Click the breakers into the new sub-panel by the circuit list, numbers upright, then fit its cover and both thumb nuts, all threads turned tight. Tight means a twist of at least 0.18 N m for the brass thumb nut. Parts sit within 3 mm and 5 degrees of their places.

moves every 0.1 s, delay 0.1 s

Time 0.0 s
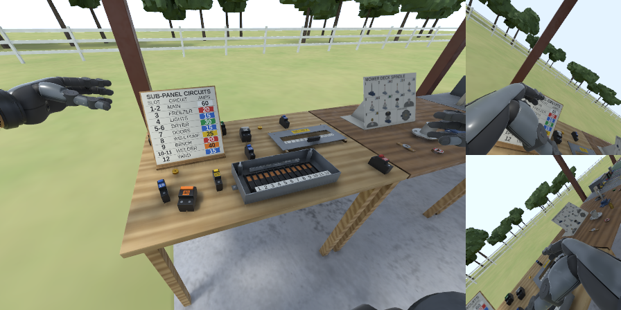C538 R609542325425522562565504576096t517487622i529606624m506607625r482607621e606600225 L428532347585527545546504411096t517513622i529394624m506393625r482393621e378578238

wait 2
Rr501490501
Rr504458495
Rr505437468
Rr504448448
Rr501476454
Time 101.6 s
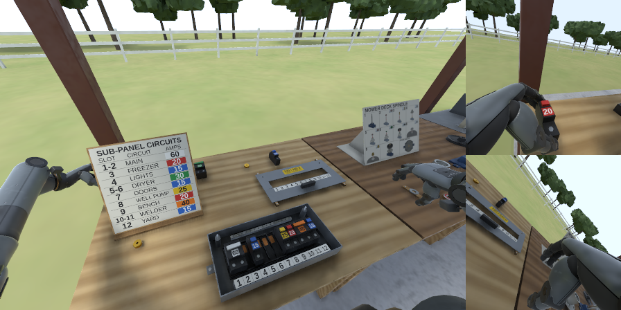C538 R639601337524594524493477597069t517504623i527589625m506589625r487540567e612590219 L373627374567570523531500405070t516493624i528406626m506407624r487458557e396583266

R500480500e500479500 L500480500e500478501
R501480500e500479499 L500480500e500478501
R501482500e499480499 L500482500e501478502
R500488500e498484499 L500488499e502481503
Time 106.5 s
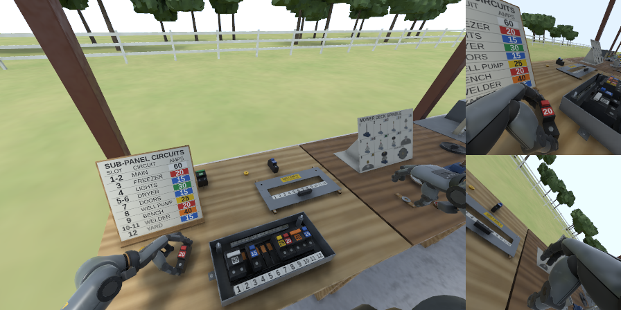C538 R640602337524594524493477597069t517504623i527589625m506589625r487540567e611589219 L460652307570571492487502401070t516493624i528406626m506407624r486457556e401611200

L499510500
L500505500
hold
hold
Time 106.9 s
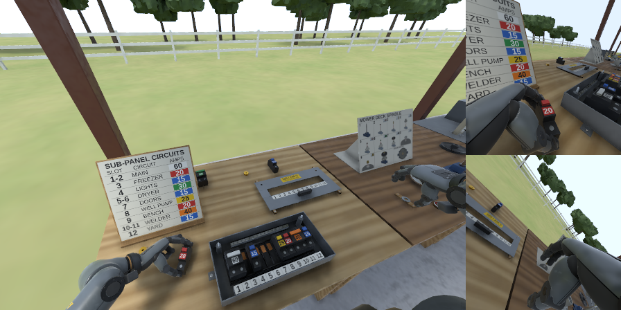C537 R640602337524594524493477597069t517504623i527589625m506589625r487540567e611589220 L460654308570571493487502401070t518493624i528406626m506407624r486457556e401611201

Lt500469496i500510502
Lt500476498i500507501m500515499
Lt500492500i500503500m500505500
Lt500501500i500500499m500499500
Lt500501500i500499500m500499500
Lt500501500i500498500m500498500
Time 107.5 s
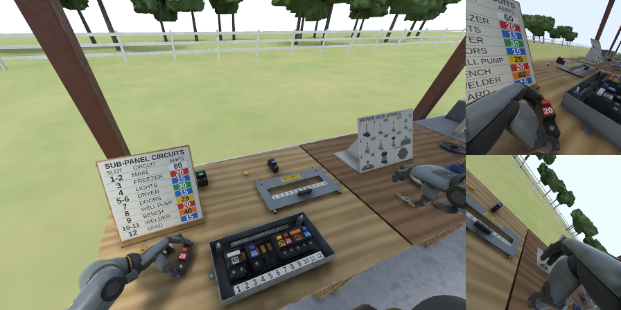C538 R640602337524594524493477597069t517504623i527589625m506589625r487540567e611589219 L460654307569572493487502401074t518496624i528404626m506405624r486457556e401611201

Lt500502500i500498500m500498500
Lt500506500i500495499m500495500r500501502
Lt499515499i501492498m500490500r500501505
Lt499514498i501493498m500490500r500501505
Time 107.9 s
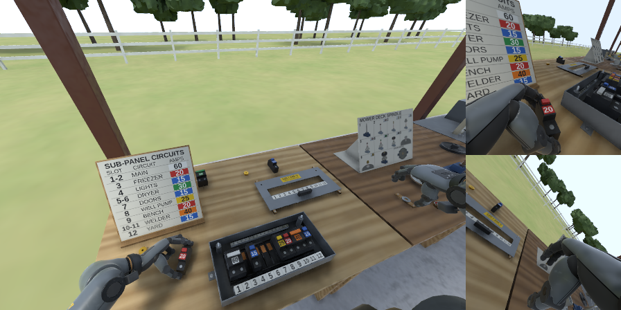C538 R640602337524594524493477597069t517504623i527589625m506589625r487540567e611589219 L460655307569572493487502401087t518503624i529398625m506400624r487458558e401611200

Lm500495500r500501505
Lt500503499r500501505
Lr500501504
Lr500501503
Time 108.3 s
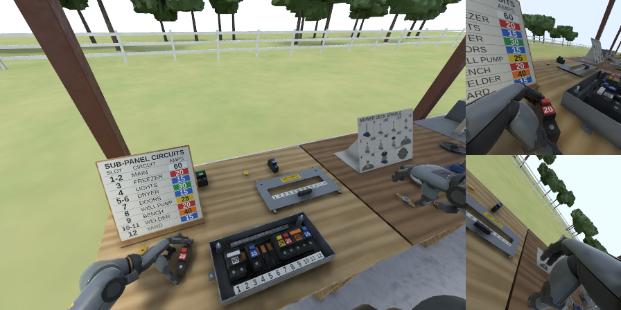C538 R640602337524594524493477597069t517504623i527589625m506589625r487540567e611589219 L460655307569572493487502401096t517512622i529395624m506395624r487459565e401611200

Lr500501502
hold
Lt500499501
Li500501500
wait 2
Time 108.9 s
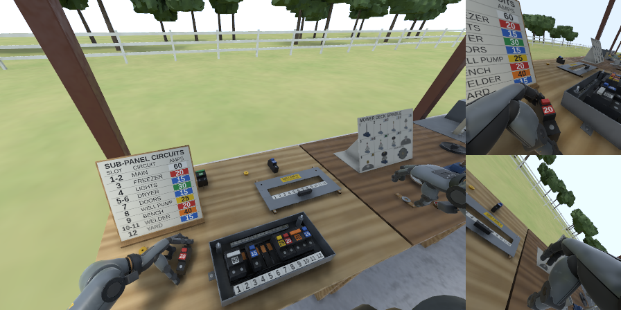C538 R640602337524594524493477597069t517504623i527589625m506589625r487540567e611589219 L460655307569572493487502401096t517512622i529397625m506395624r487460567e401611200

L500499500i500497499
L500498500i501495498
L499493500i500496499
L498486500
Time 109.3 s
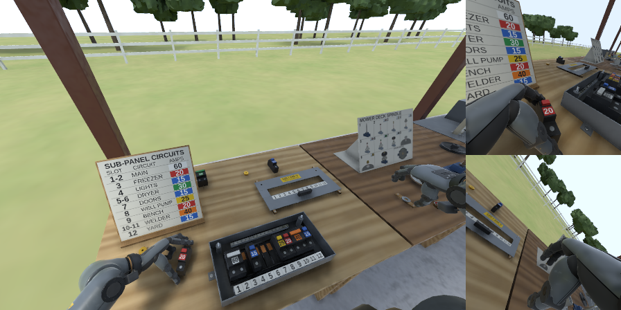C538 R640602337524594524493477597069t517504623i527589625m506589625r487540567e611589219 L460654307569572493487502401096t517511622i529398625m506395624r487460567e401611200

L497478500
L497473500
L497471500
L496471500
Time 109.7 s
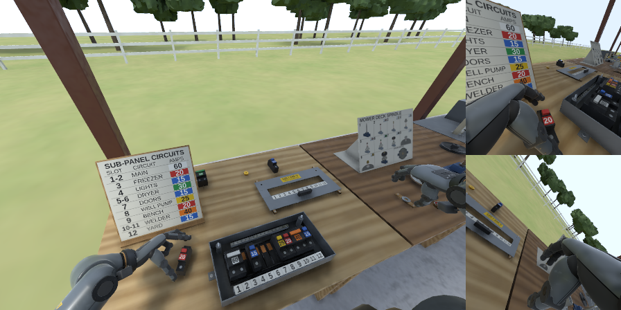C538 R640602337524594524493477597069t517504623i527589625m506589625r487540567e611589219 L458644307569572493488502401096t517511622i529396624m506395624r487460567e398608200

L497476500
L498482500
L499491500
L500497500
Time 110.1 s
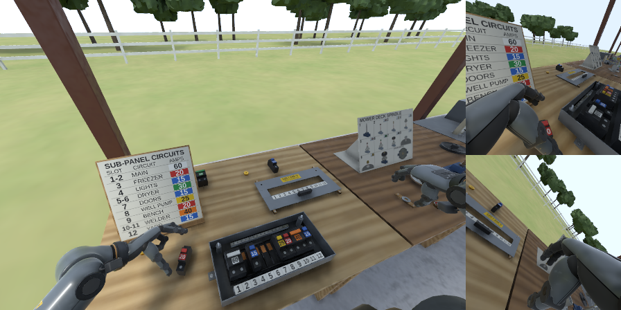C538 R640602337524594524493477597069t517504623i527589625m506589625r487540567e611589219 L457635308569572493488502401096t517511622i529396624m506395624r487460567e396606200

L500500500
hold
R499500500t500498500i500503500m500503500 L499499500t499496501i500502500m500503500
R491500503503500499500t500492500i501508500m500508500 L498492500500499501500t499490501i499508500m500509500e502501499
R482500507505499499500t500487500i501513500m500513500 L494486500500497503500t500487501i499513500m500513500
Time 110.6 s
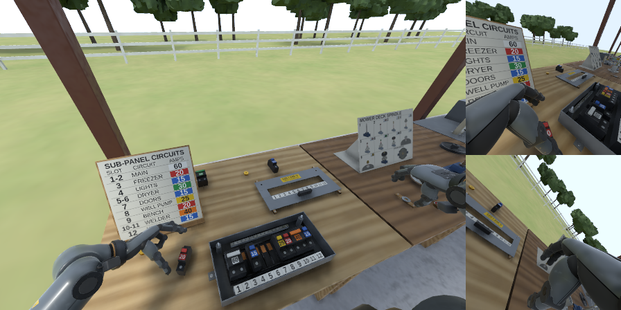C538 R638603337524594526493475597074t517501623i528592625m506592625r487540567e611590219 L457633308569572493488502401092t517508623i528400625m506398624r487460567e396607200

R470500513508497498500t500487499i501512499m500514500 L487486500501493508500i499511500m500512500
R460501517510496498500i501508499 L480488500502490512500t500494500m500505500
R454502520509496500500 L477490501503488513500m500504500
R453503521507496502500 L477492501502488513500t499503498i500501500m500501500
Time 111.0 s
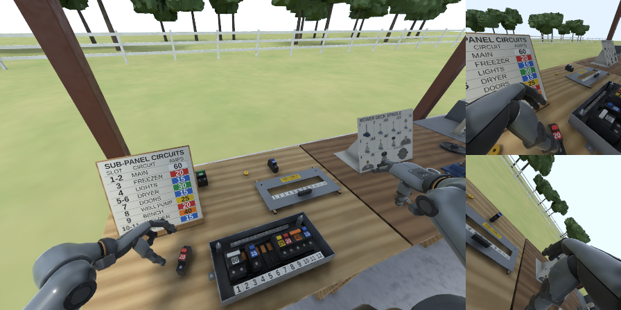C537 R622603345524589538488464592096t517489622i529604624m506606625r487540567e606597221 L449628308558582504501504400070t517496624i527410625m506409624r487460567e396605197

R456505520505495504500 L479493501502489512500t500497500i500505500m500506500r500500499
R460505519503495506500 L481493502502490511500t500498500i500501500m500501500r500499500e529524495
R466504517501496506500 L484493502503491510500t500491500i500503500m500504500r500500499e565549502
R472504514500497506500 L486495501502492509500t500500499i500498500m500498500r500500501e590555511
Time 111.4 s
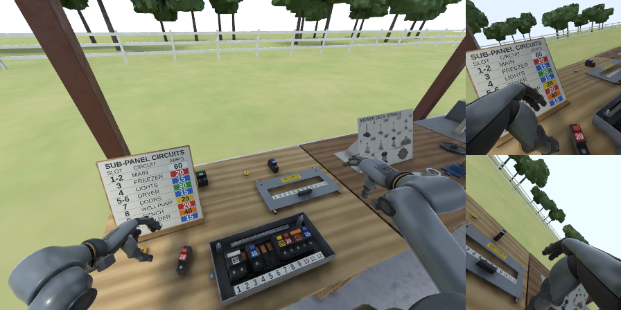C538 R606604352516588544485458590096t517489622i529605624m506606625r487540567e604603225 L441626309544589513514508401066t517495624i527413625m506412624r487460566e401609194

R476505512499497506500 L488497500501493508500t500502500i500498500e586540517
R477505512498496505500 L489497500500493507500e567522518
R469505515498495507500 L484496500500492509500e550512516
R459506520498495510500 L479495501501490512500e531506511
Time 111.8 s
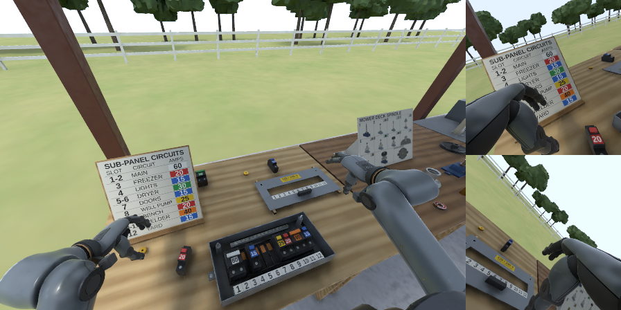C538 R592607359505590543484459590096t517488622i529605624m506606625r487540567e603606235 L433624310529594520526513404069t517496624i527411625m506411624r487460567e439627201

R454508522497494511500 L477494502502488513500e505501503
R454508523496494511500 L476493502502488513500e486498497
R454508523497494511500 L473492502502489513500e483498498
R453508523497494511500 L470491502502488513500e488499502
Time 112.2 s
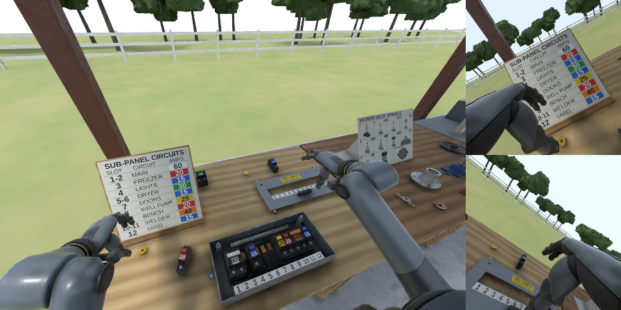C538 R572611369486592538483460590096t517488622i529605623m506606625r487540567e601610248 L421621311507596526539521410069t517496624i527411625m506411624r487460567e438627201

R454508523497494511500 L465490503502488512500
R454508523497494511500 L460489504502489512500
R454509523497494511500 L455488504502491511500
R454508523497493511500 L452486504501493508500
